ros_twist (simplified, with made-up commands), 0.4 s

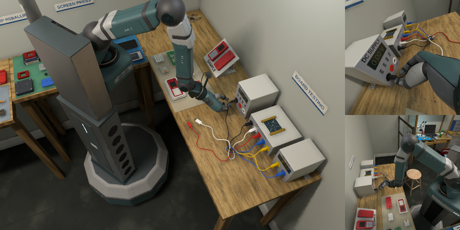R 309 -495 854, 79 -33 -51, -53 -79 -31, 6, tips 15 32 124, 16 62 125, 7 43 74. Base. Camera -466 -771 1908, 44 35 -83, 59 -81 -2

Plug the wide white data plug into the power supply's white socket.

twist: {linear: {x: -0.064, y: 0.032, z: 0.094}, angular: {x: 0.00, y: 0.00, z: -0.10}}
gripper: {position: 0.006}
thumb: {thumb_x: 0.000, thumb_y: 0.000, thumb_z: 0.000}
index: {index_x: 0.000, index_y: 0.000, index_z: 0.000}
middle: {middle_x: 0.000, middle_y: 0.000, middle_z: 0.000}
cmd_vel: {linear: {x: 0.000, y: 0.000}, angular: {z: 0.000}}
